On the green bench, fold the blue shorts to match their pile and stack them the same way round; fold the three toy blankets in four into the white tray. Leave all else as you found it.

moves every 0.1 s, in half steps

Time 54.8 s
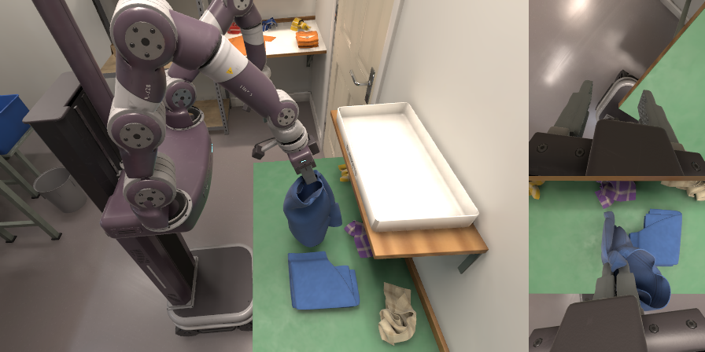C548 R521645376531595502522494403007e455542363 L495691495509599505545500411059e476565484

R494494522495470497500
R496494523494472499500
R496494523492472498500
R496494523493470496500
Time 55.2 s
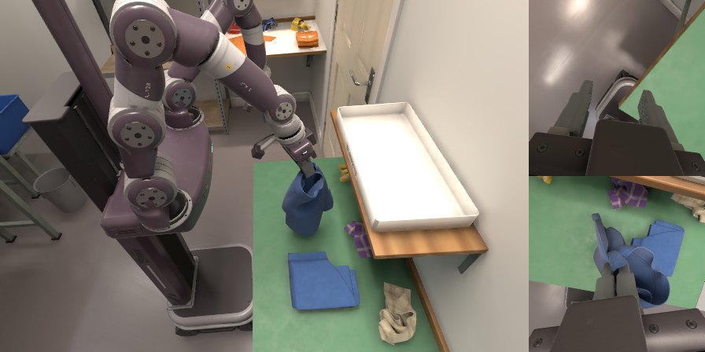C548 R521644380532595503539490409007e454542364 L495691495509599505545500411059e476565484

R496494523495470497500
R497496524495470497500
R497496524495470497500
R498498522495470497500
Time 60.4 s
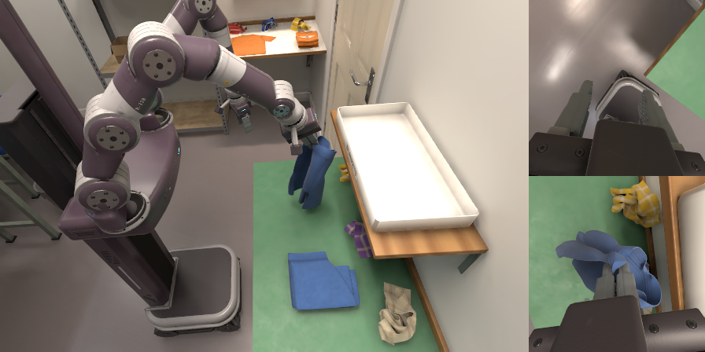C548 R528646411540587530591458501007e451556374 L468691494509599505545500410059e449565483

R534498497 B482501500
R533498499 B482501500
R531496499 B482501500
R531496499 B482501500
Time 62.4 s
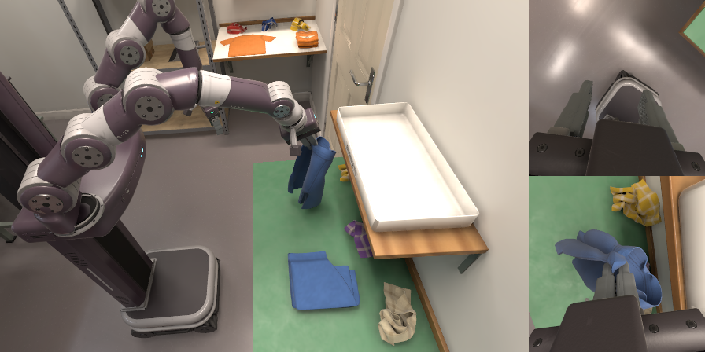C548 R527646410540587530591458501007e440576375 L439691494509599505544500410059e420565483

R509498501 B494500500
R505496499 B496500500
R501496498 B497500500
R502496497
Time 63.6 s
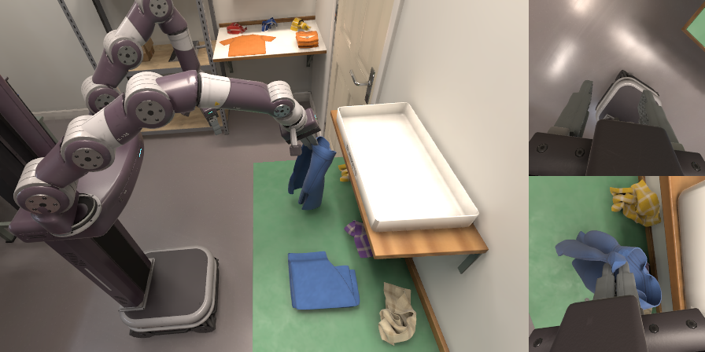C548 R528646411541586530590457501007e439579375 L437691494509599505544500410059e418565483

hold
hold
hold
hold
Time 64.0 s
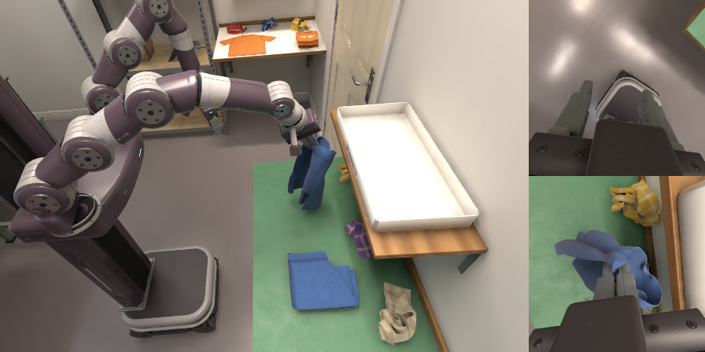C548 R528646411541586530590457501007e439579375 L437691494509599505544500410059e418565483

hold
hold
hold
hold
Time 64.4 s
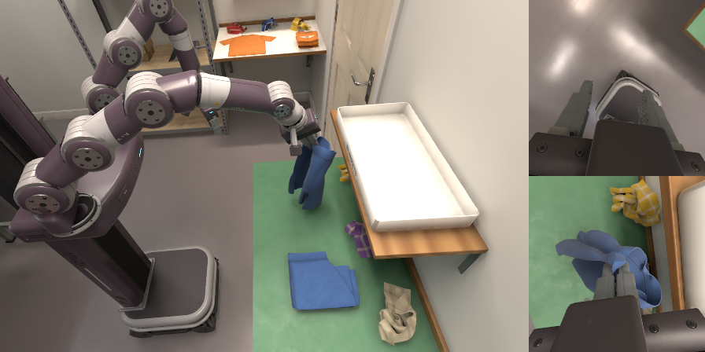C548 R528646411541586530590457501007e439579375 L437691494509599505544500410059e418565483

hold
hold
hold
R520510502496502486500
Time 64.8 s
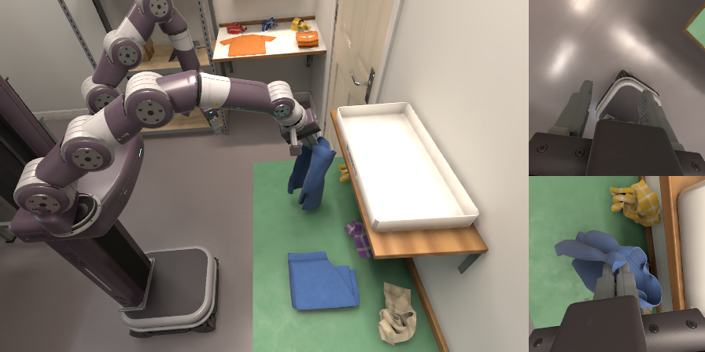C548 R528646411541586529590457501007e439579375 L437691494509599505544500410059e418565483

R541522506493504473500
R542530504491506464500
R530528501493504465500
R509532496494502475500
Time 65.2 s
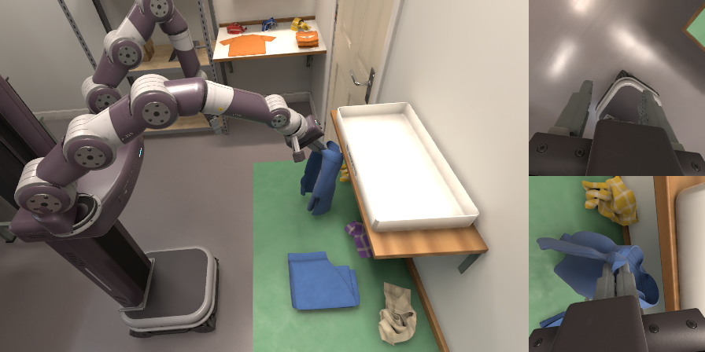C548 R535652412558578524580440501007e440581378 L437691494509599505544500410059e418565483

R493536491496502486500
R478542482
R467546478
R460544477
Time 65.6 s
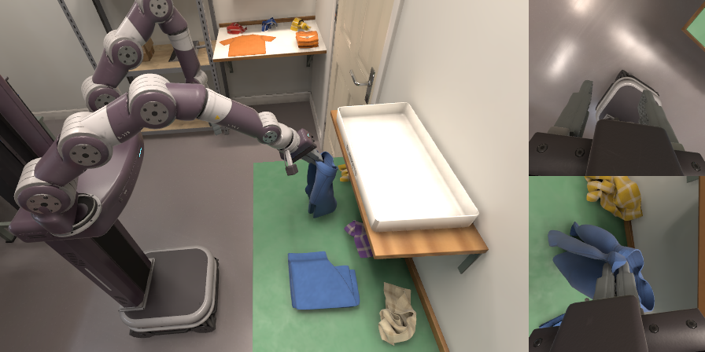C548 R532661409563575522576435501007e439581378 L437691494509599505544500410059e418565483

R460544481
R463542485
R462542486e482524494
R459542487e471538490
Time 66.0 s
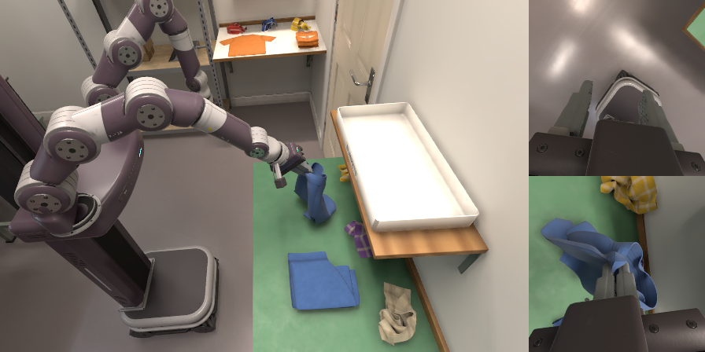C548 R524671406563575521576435501007e437582377 L437691494509599505544500410059e418565483

R456542488e465542489
R453544489e467542490
R453546489
R454544491
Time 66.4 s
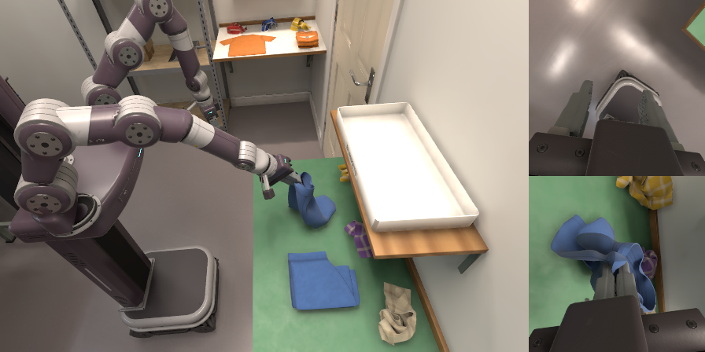C548 R515680404563574522576435501007e429591375 L437691494509599505544500410059e418565483

R455540494
R470526496
hold
R497500498
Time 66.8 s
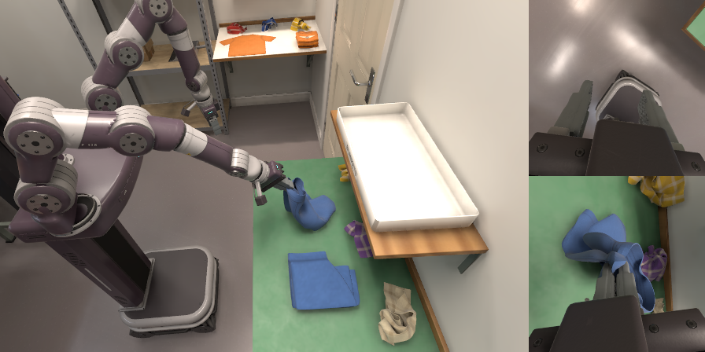C548 R510684404563575522576435501007e424596374 L437691494509599505544500410059e418565483

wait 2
R497498498500500500500
hold
R498498499
hold
R494500499
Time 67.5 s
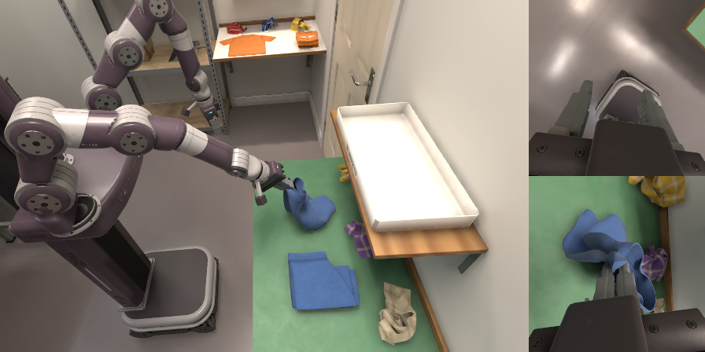C548 R510685404563575522576436501007e424596374 L437691494509599505544500410059e418565483

R479512504499500497500
R464524509500502493500
R456530511498502492500e466528506
R456532511498502492500e470528508
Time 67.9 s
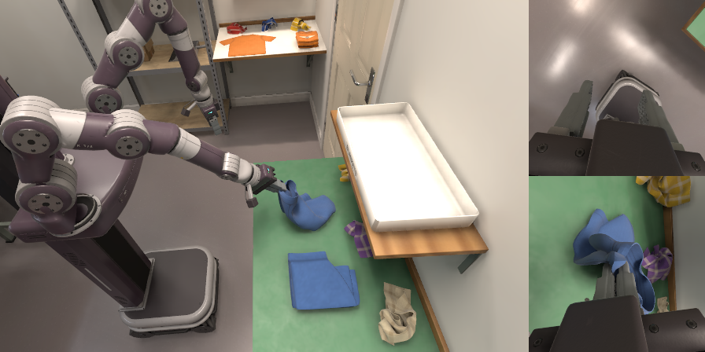C548 R503690406566573520574433501007e419599375 L437691494509599505544500410059e418565483

R458534512498502492500e478524510
R462534513500502493500e487518513
R463536511500502493500e494516515
R465536512500500493500e498516520
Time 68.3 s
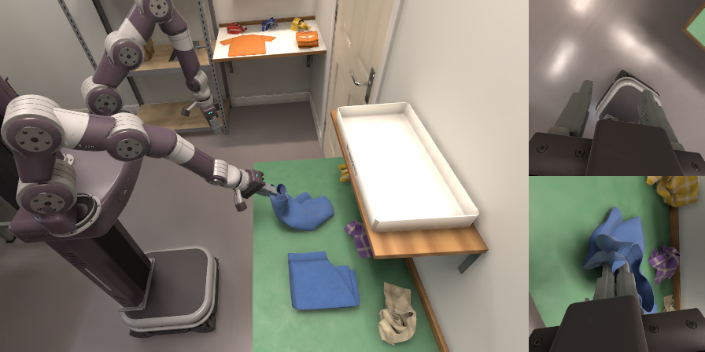C548 R496698409570569519570429501007e416603378 L437691494509599505544500410059e418565483

R464538514500500493500e501518522
R466538515500500493500e503522523
R467542513e505526524
R470542512500500496500e506528522
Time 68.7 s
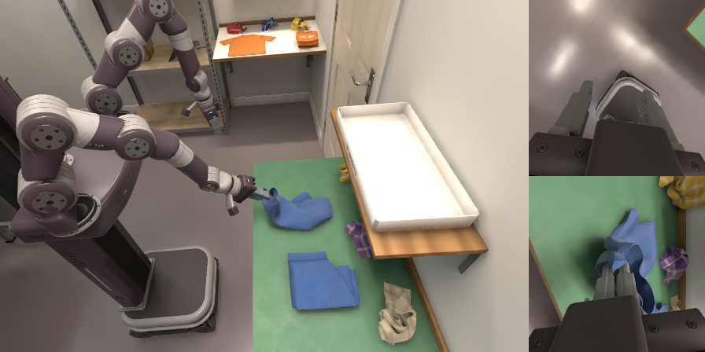C548 R490705411572567518568427501007e416607382 L437691494509599505544500410059e418565483

R471542513501500494500e506532525
R471544513501500494500
R473546514500498496500
R476542514500498496500
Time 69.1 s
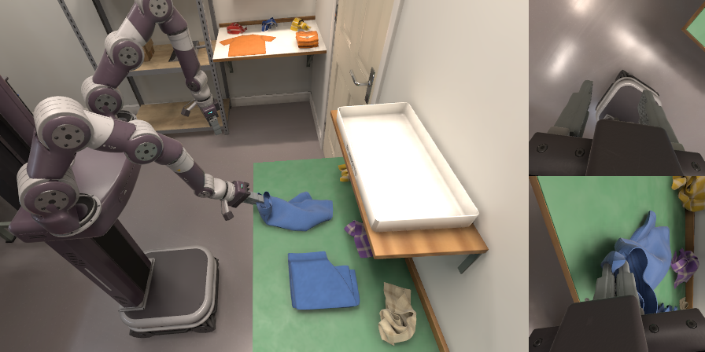C548 R484715414574564519565424501007e417615387 L437691494509599505544500410059e418565483

R485524505
R493508500
hold
hold
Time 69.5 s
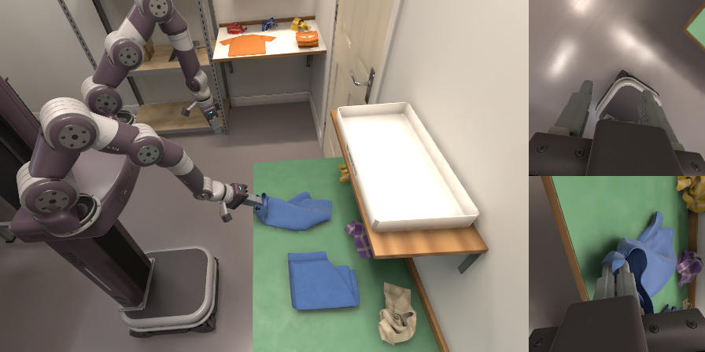C548 R482718415575563519564423501007e416618388 L437691494509599505544500410059e418565483

hold
hold
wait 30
R484502500499500490500
R468506502500500481500
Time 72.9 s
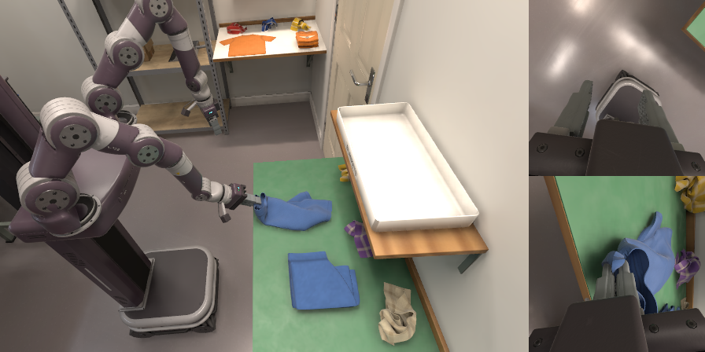C548 R480719415577561519561421502007e416619389 L437691494509599505544500410059e418565483

R459510503500500477500
R459510503503500476500
R460510502503500476500
R462508501502500478509e480538523
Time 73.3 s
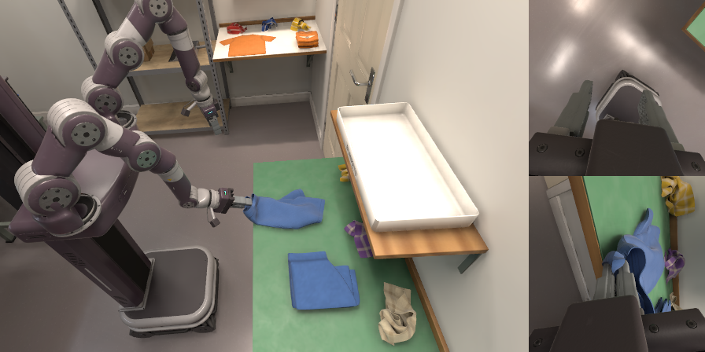C548 R473721416585549519549413501007e410626392 L437691494509599505544500410059e418565483

R472504500499500486500
R485500498500500496518
R488498497501500498500
R486498496
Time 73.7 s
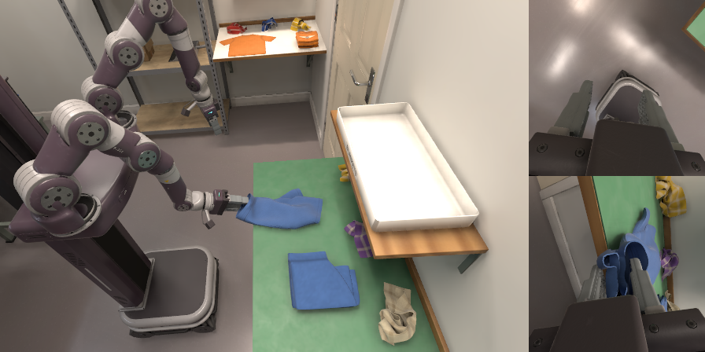C548 R469722416588543519544410501034e408629394 L437691494509599505544500410059e418565482

R488500497e499498509
Re510496515
R496498500500500500516
R480496498500500493500e494506518
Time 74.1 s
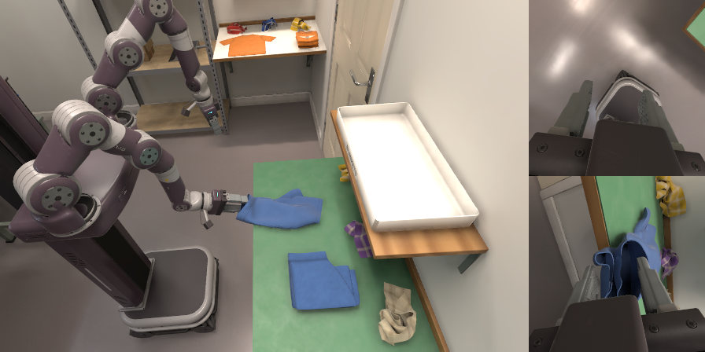C548 R468722416588543519544410501050e408629397 L437691494509599505544500410059e418565482

R462496494501500487500
R466496494500500488500e487516525
Re509506531
Re525500536
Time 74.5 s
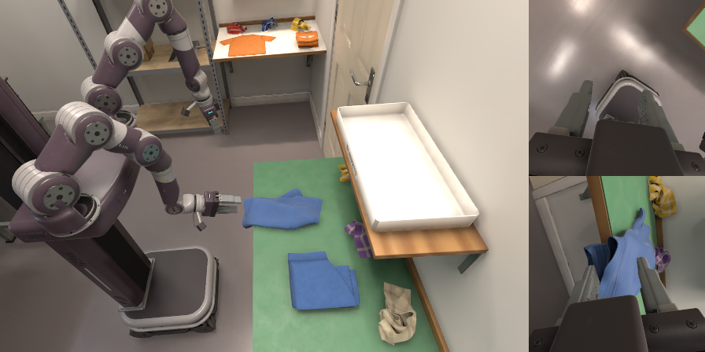C548 R462721416591537519537407501050e407631402 L437691494510599505544500410059e418565482

Re526500534
Re525502533
R498498499e523504532
Re521504531
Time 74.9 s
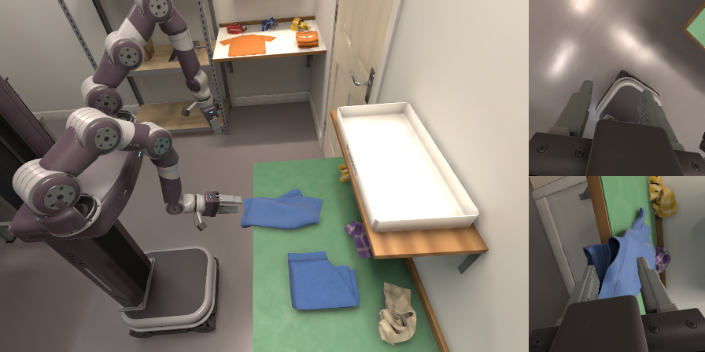C548 R463721416591537519537407501050e412631408 L437691494509599505544500410059e418565482

Re520506528
Re520506526
R490498497501500498520e509510524
R462498494501500491500e473522530
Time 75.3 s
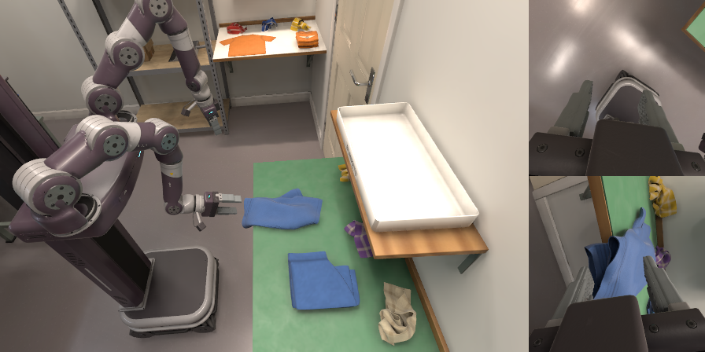C548 R461721415591536519537407501070e416632414 L437691494509599505544500410059e418565482

R440496492502500485500
R452496495
R480496498500500496500
hold
